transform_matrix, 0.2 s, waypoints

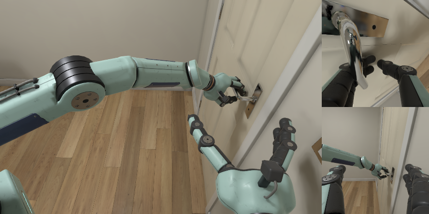R 622 -191 1195, 76 65 -7, 65 -76 -2, 152, tips 0 -92 177, 15 90 178, -15 90 178. L 972 -44 958, 74 -36 -57, -54 17 -82, 5, tips 0 16 177, 15 -8 179, -15 -15 178. Camera 335 -260 1518, 47 49 -73, 73 -68 1
right matrix: 0.063 0.651 0.756 0.622 0.033 -0.759 0.651 -0.191 0.997 -0.016 -0.070 1.195; gripper: 0.152; thumb: 0.000 -0.092 0.177; index: 0.015 0.090 0.178; middle: -0.015 0.090 0.178
left matrix: -0.390 -0.544 0.743 0.972 -0.919 0.171 -0.356 -0.044 0.067 -0.821 -0.567 0.958; gripper: 0.005; thumb: 0.000 0.016 0.177; index: 0.015 -0.008 0.179; middle: -0.015 -0.015 0.178

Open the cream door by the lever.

right matrix: 0.063 0.650 0.757 0.622 0.033 -0.760 0.649 -0.191 0.997 -0.016 -0.070 1.195
left matrix: -0.387 -0.568 0.727 0.967 -0.915 0.140 -0.377 -0.051 0.112 -0.811 -0.574 0.943; gripper: 0.000; thumb: 0.000 0.011 0.177; index: 0.015 -0.007 0.178
